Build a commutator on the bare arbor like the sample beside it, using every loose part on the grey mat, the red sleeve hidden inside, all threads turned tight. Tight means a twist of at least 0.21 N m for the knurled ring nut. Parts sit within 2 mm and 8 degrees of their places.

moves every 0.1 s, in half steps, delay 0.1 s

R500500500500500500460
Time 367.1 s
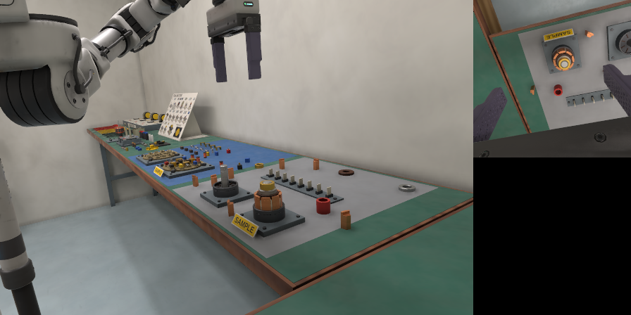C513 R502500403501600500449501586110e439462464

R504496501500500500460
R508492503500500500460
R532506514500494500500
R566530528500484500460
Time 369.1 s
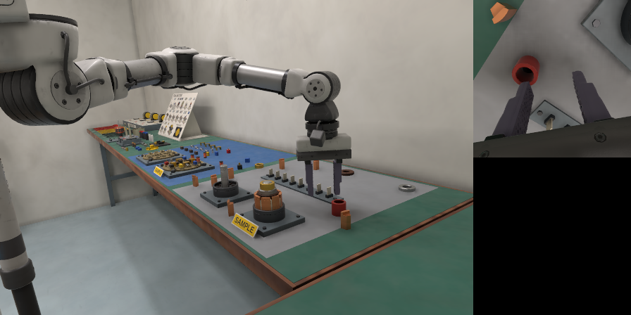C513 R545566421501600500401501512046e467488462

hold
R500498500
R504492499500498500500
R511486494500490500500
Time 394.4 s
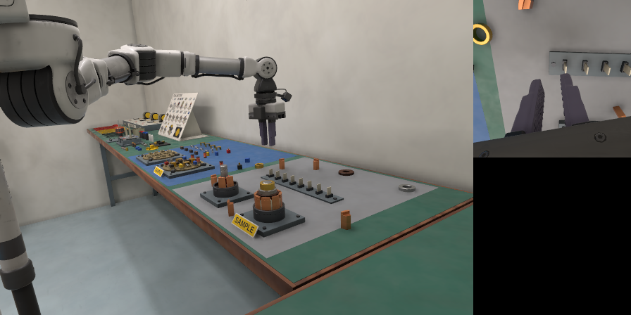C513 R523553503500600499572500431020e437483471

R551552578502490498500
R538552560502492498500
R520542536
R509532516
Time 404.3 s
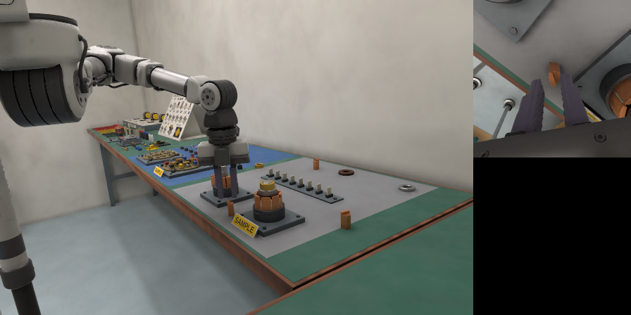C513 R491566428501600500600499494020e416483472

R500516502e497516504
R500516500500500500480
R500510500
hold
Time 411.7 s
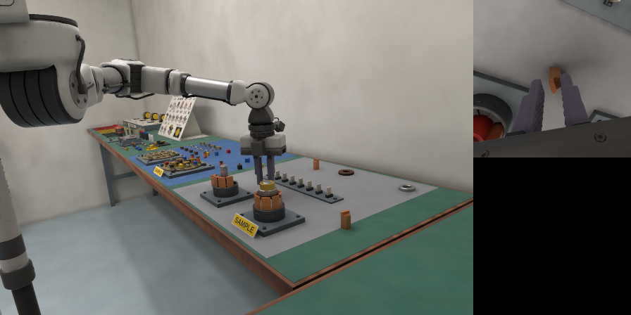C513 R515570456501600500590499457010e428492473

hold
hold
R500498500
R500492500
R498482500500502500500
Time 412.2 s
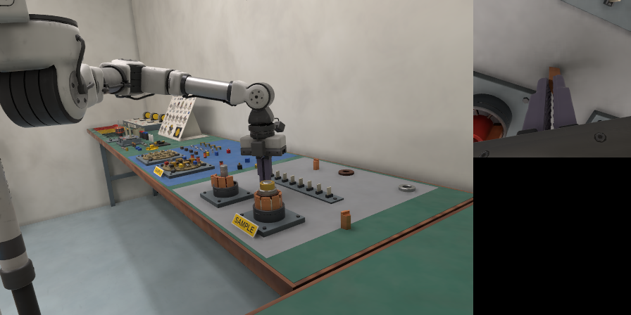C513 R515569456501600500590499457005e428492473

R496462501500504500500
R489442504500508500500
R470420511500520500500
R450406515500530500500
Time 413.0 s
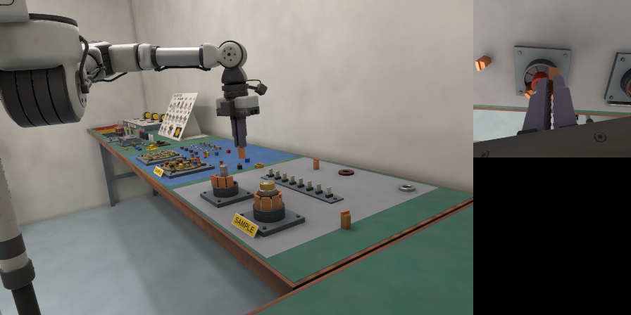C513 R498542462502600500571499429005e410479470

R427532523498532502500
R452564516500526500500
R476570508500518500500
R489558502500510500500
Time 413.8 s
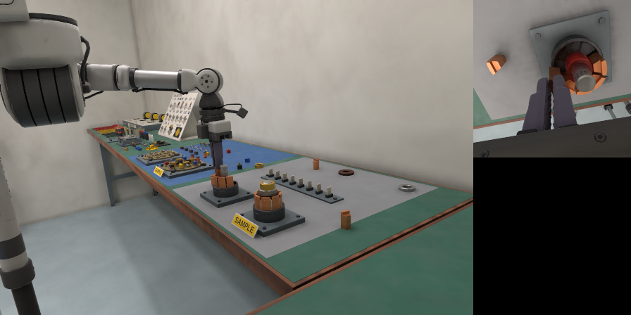C513 R484558466501600499551499414005e394489468

hold
hold
R502500498
R505502495
R505504493
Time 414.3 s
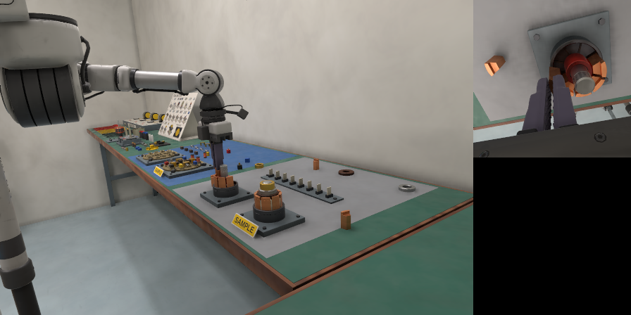C513 R484559466501600500551499414005e394489468

R503504492
R503504496
R500506498
R500508500
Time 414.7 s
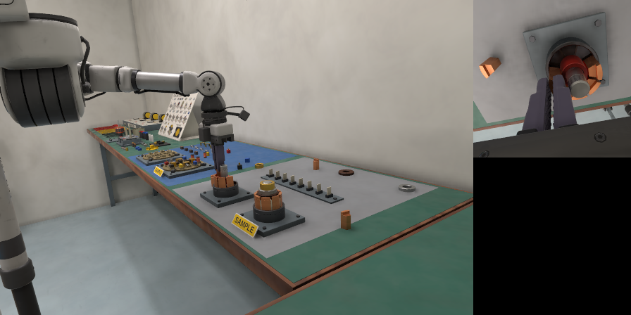C513 R485560464501600500551499414005e395489468

R500506502
R500506502
R498506500
R498506500
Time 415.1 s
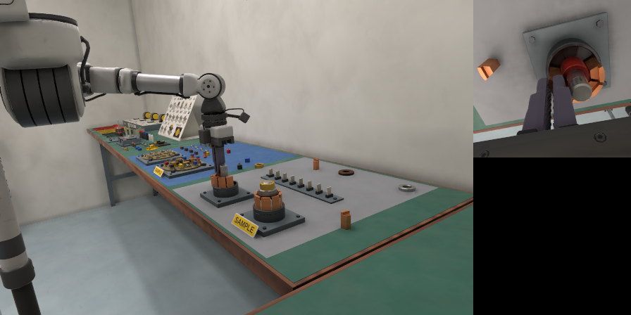C513 R485561465501600499551499414005e395490468

hold
R498502500
R498502500
hold
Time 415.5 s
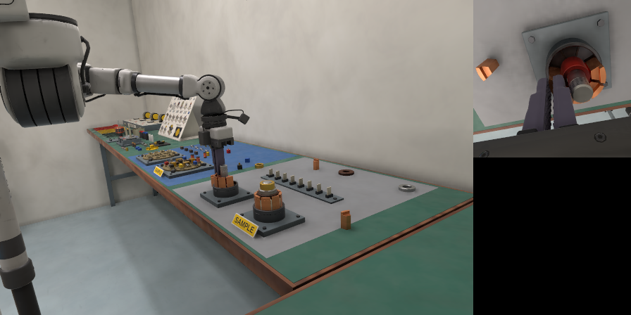C513 R484562464501600500551499414005e395491468

hold
R500500500
R500500500500500502510
R500500500500500500504
R500498500
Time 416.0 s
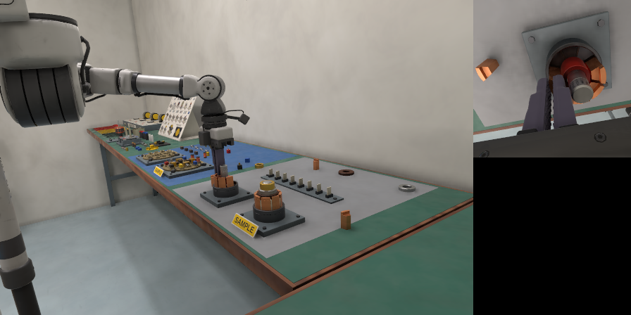C513 R484562464501600499551499414005e395491468

R500490500
R503478496
R499468504
R492470523500498500500
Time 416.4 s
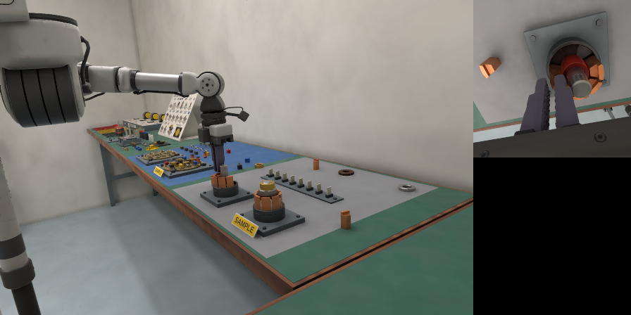C513 R484559465501600500551499414008e394490468

R481486562500494502500
R471508590500492502512
R472532588500492500500
R477548569502492500500
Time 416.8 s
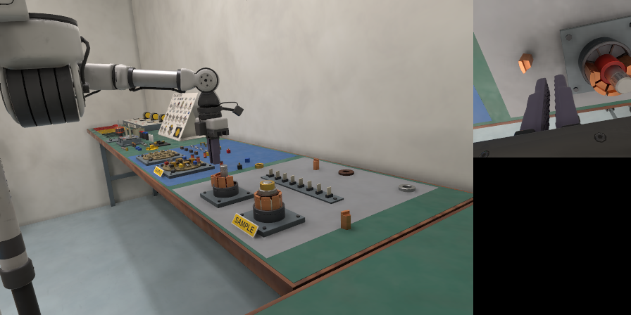C513 R480558479500600499554499416008e391488467

R487544540e498532502
R495530515e500526502
R499514504e500510500
Re502500500
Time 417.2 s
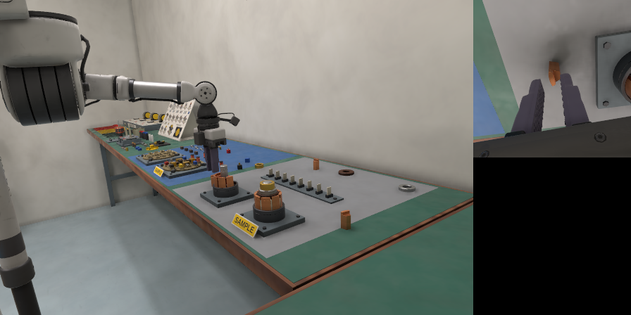C513 R477566486500600500557500418020e390494467

hold
hold
hold
R500502500
hold
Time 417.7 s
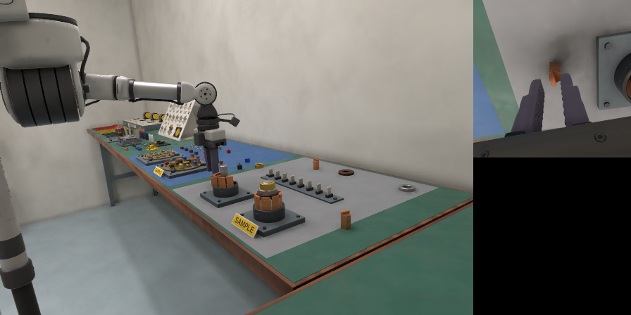C513 R477566486500600500557500418020e390494467

R500500500
hold
R500500500
R500506500
R502512500
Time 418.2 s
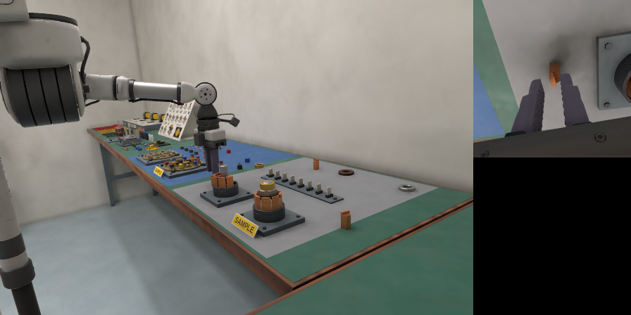C513 R477566486500600500557500418020e390494467

R502516500
R500516502500500500480
hold
R500502500
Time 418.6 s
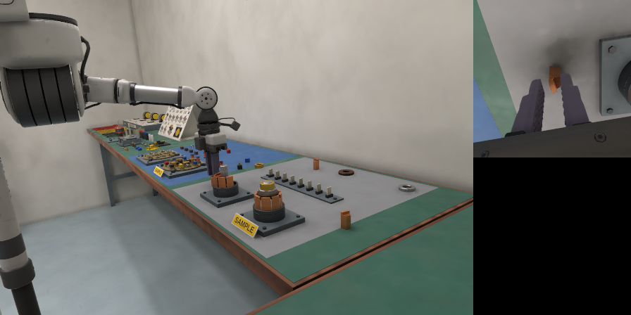C513 R478569486500600500557500418020e391496467

hold
hold
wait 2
R500492500
R500482498
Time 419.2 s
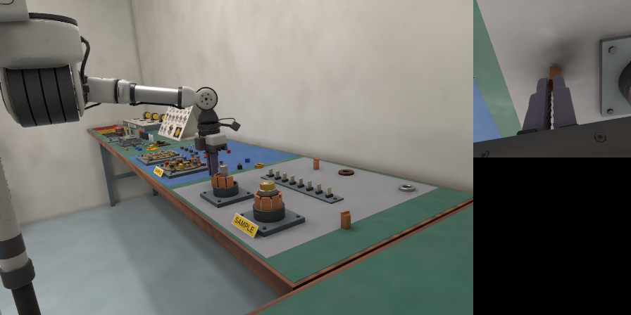C513 R478569486500600500557500418005e391496467

R503458494500510500500
R509436485500524500500
R520422469498546500500
R531420453498566500500
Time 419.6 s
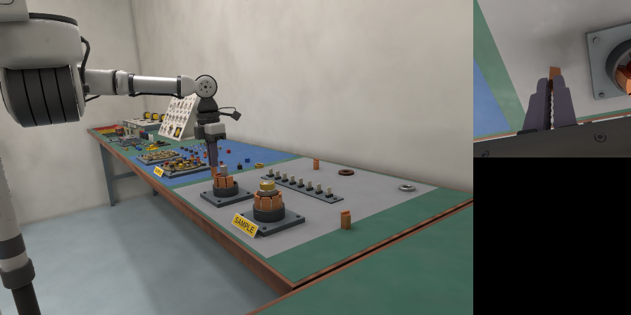C513 R479559484500600500546500411005e391491467

R542436439500574500500
R545464431500572500500
R537508442498562500500
R526544460498550500500
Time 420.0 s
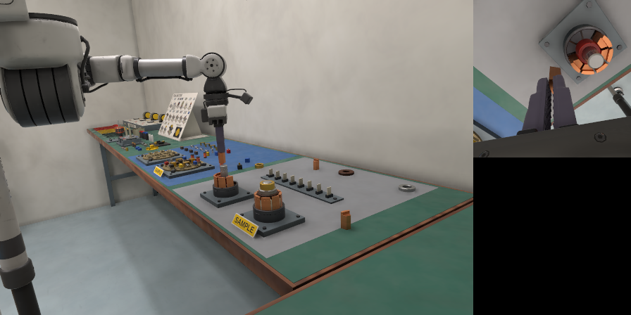C513 R487548471500600500495500400005e396485468

R514554480500532500500
R505544493500516500500
R500524498
R500508500
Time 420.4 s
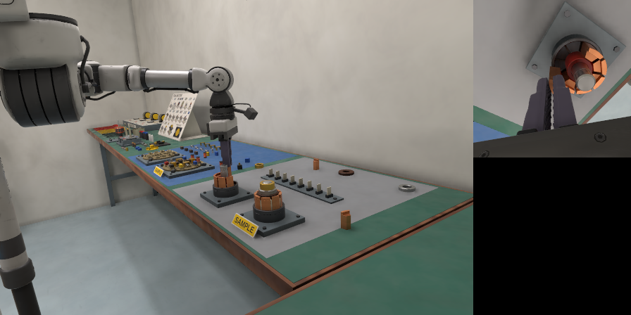C513 R490558467500600500475500403005e400490470

R500502500500500500500
hold
R500500498
R499500496
R499502492
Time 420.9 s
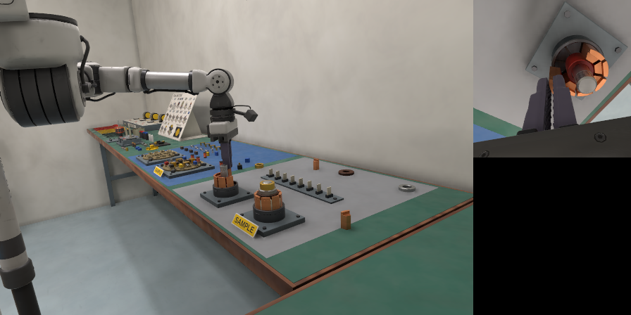C513 R490559467500600500475500403005e400491470

R499502492
R499504494
R498506498
R498508500
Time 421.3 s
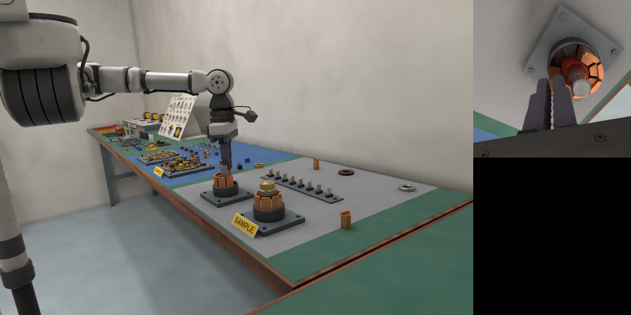C513 R490559465500600500475500403005e400491470

R500506500
R502506502
R502506502
R500506502
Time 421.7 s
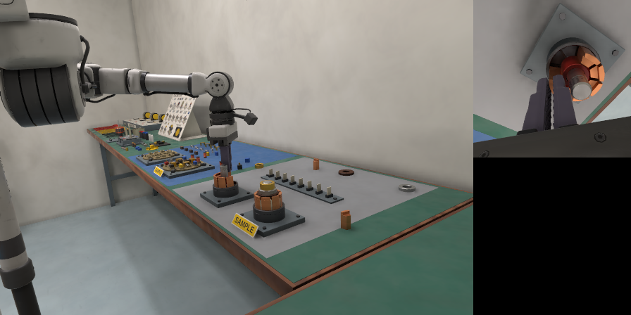C513 R490561465500600500475500403005e400492470

R498504502
R498504502
hold
R500502502
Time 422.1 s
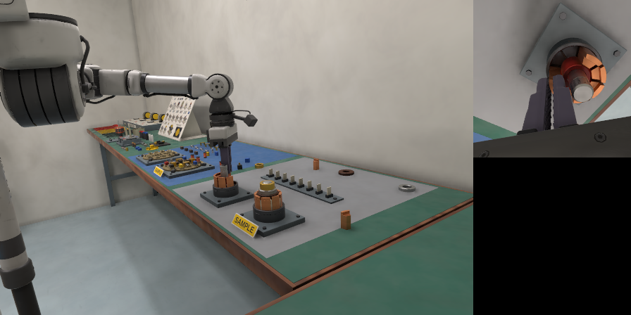C513 R490562465500600499475499403005e400492470

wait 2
R500500500
R500500500500500500510
R500500500500500500504
R500498500
R500484500
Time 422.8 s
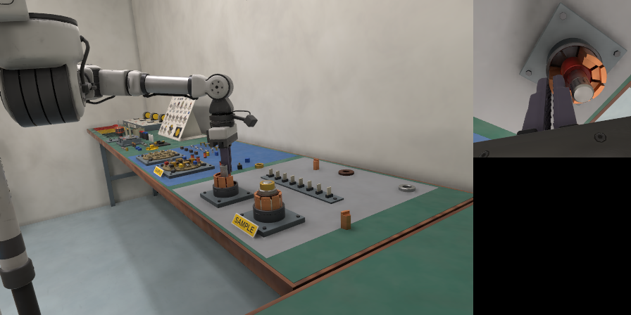C513 R490562466501600499475500403010e400493470

R499468496
R500452498
R503446496500500500512
R518448481500498500500
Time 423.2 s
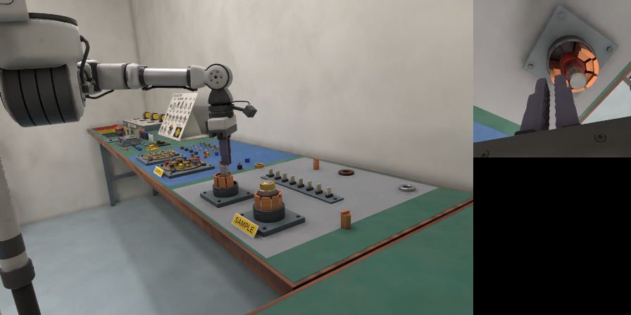C513 R490554465501600499475500403008e400489470

R537454462500494500500
R560470440500490500500e567486512
R575484422500484500500e587492514
R583496414500480500500
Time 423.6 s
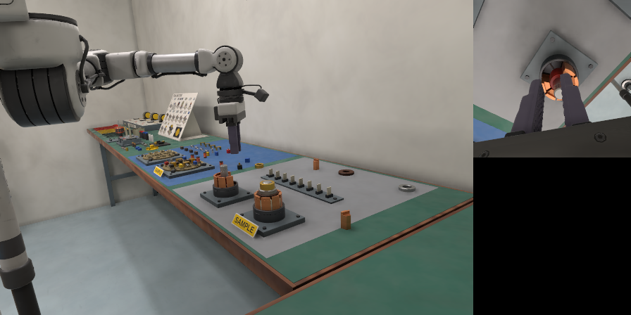C513 R499546455501600499480500402020e408484471

R583502414500478500500
R583508414500476500500
R581514413500474500500
R581518415500472500500
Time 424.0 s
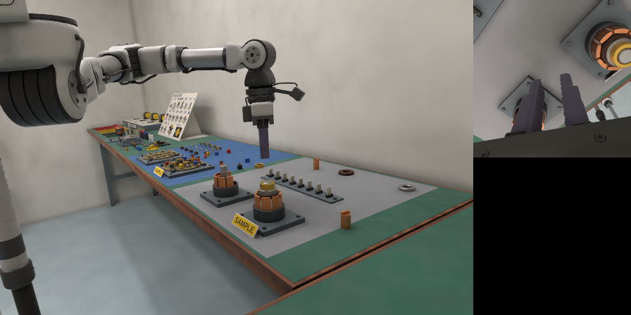C513 R519547434500600500500500400020e437482471

R583520416500472498500
R582524417500474498500
R580530417500476498500
R578538419500478500500
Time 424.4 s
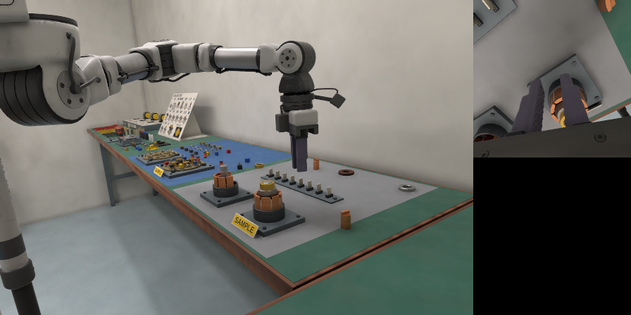C513 R534552419500600500517500401020e455483466

R573544424500480500500
R560548438500484498500
R543550453500490498500
R525540474
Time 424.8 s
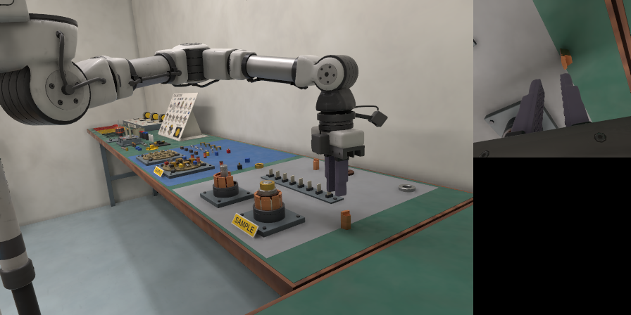C513 R548561403500600500530500405020e475487457

R510526490
R502512498
hold
hold
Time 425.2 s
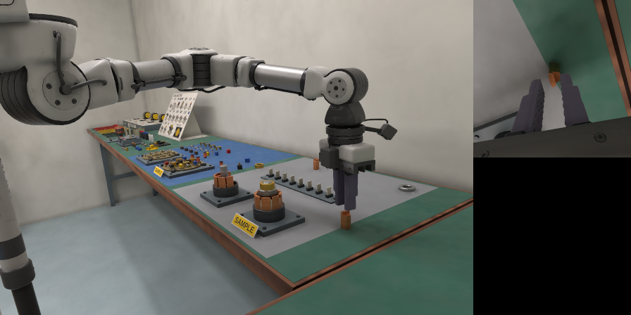C513 R551566401500600500531500405020e479491454

R500506502e497514504
R500512502e500518502
R500516500e500508500
R500516500500500500480e502504498
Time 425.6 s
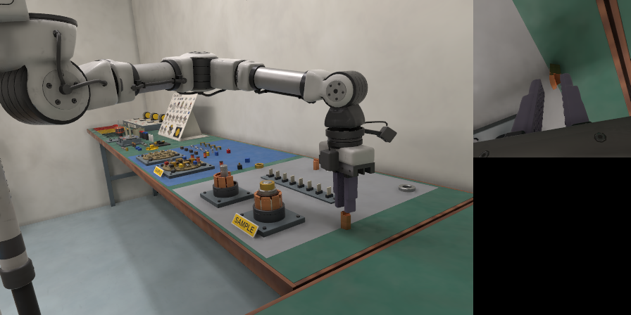C513 R551568401500600500531500405020e479493454

R500510500
hold
hold
hold
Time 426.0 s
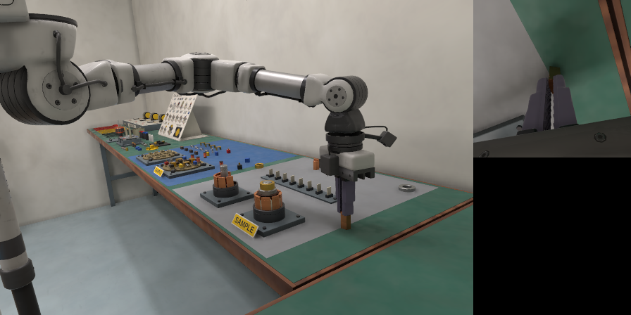C513 R551570401500600500531500405005e479494454

hold
R500498500
R500492500
R500482502
R492466509500504500500
R480454521500510500500
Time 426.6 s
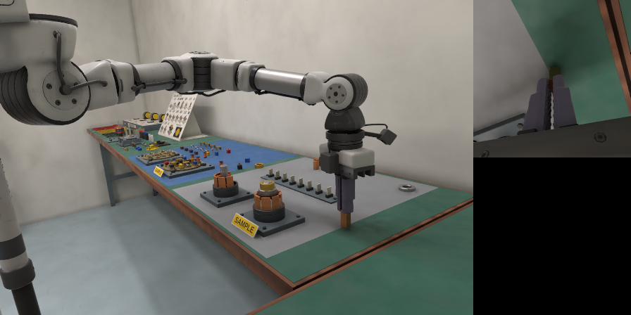C513 R551568401500600500531500405005e479493454

R456448549498526500500
R433446575498542500500
R416456590500556500500
R411466596500566502500
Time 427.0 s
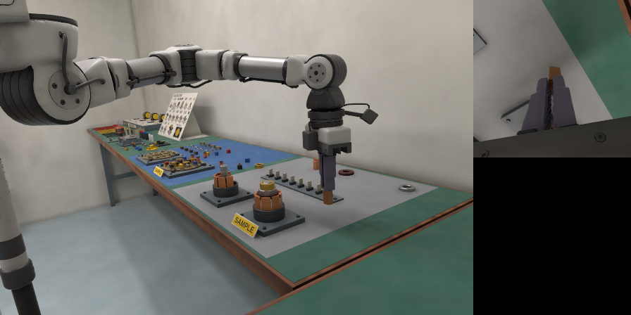C513 R542557411501600499513499401005e467487461

R411478598500572502500
R411484598500574502500
R411490598500576500500
R411496598500576500500
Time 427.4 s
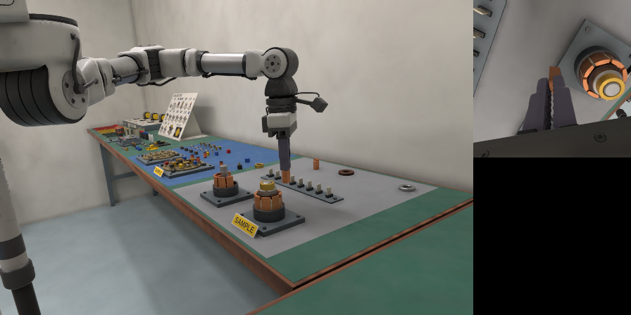C513 R523552432501600499463500407005e442484470

R411504599502570502500e385520507
R413512598502560502500e388520500
R424522584500546502500
R439530566500534500500
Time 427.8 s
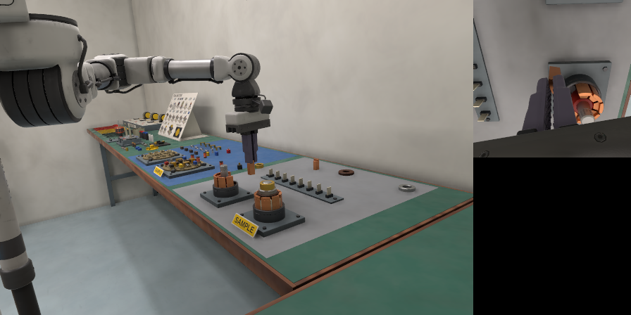C513 R504552453501600500423500437005e416488472

R464530540500518500500
R485522518
R497512504
R500504500
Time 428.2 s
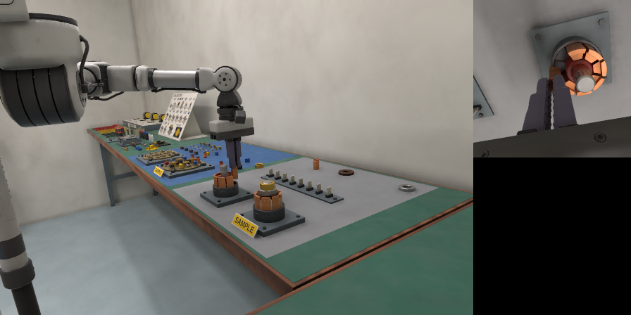C513 R495558463500600499414500449005e406491471

hold
hold
R496500497
R492502497
R492502497
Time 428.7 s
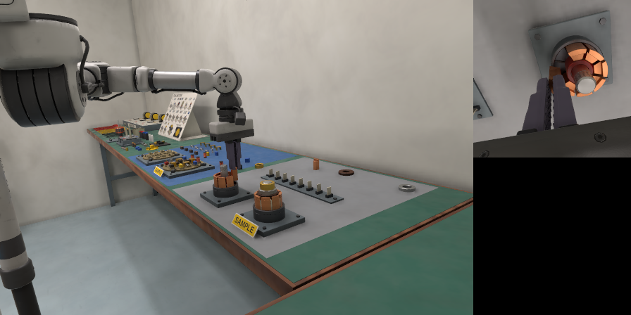C513 R495559462500600500414500449005e405491471

R494504497
R496506497
R498508500
R500506500
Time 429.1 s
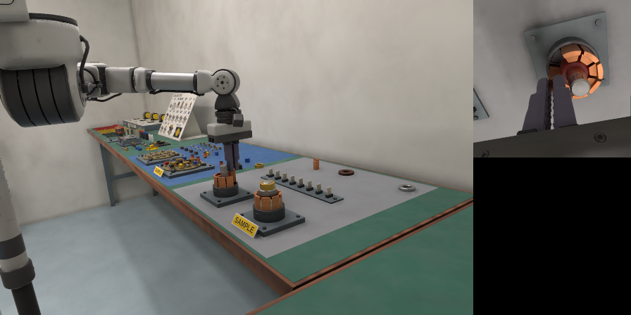C513 R494560462500600499414500449005e404492471

R502506502
R502506502
R502506502
R500504502
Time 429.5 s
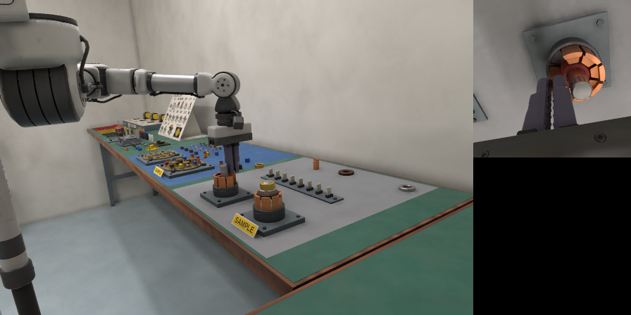C513 R494561462500600499414500449005e405492471

hold
R500502502
R500504502
hold
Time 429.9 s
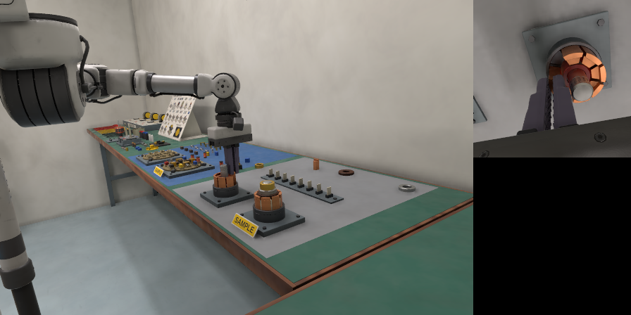C513 R494562462500600499414500449005e405493471

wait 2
R500500500
R498500500502500500510
R498500500502500500504
R498496500
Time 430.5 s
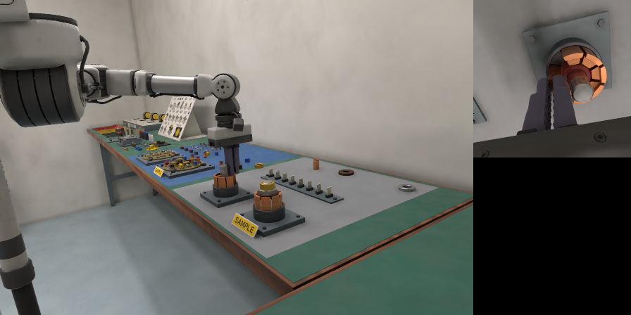C513 R494562462500600500414500449005e404493471

R496480499
R496460497
R500444500
R500442500
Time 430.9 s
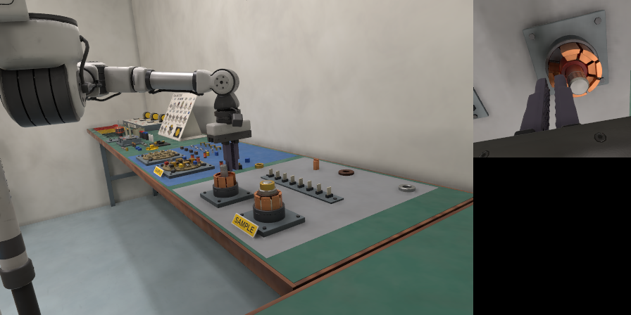C513 R493558462500600500414500449008e404490471

R500460500
hold
hold
hold
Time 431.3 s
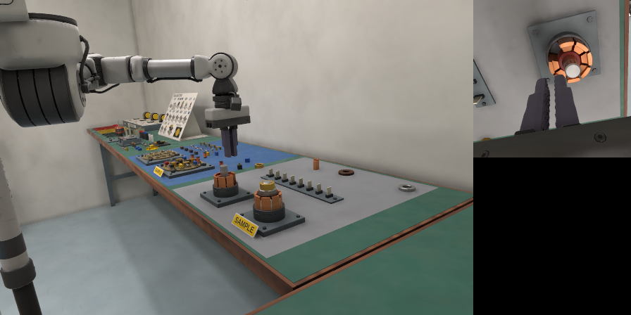C513 R493549462500600500414500449008e404486470

hold
B501500499
B510500493
B525501482
B538502473
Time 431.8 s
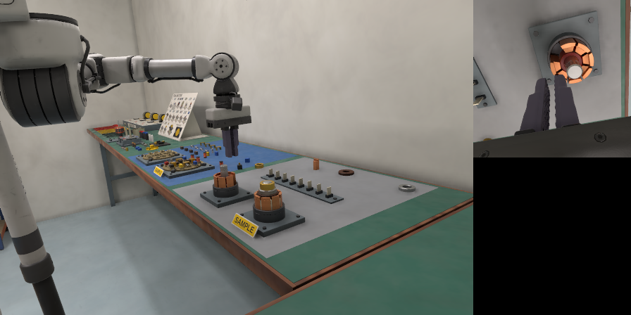C513 R495549462500600500414500450008e406486471

B541502470
B534501476
B518500487
hold
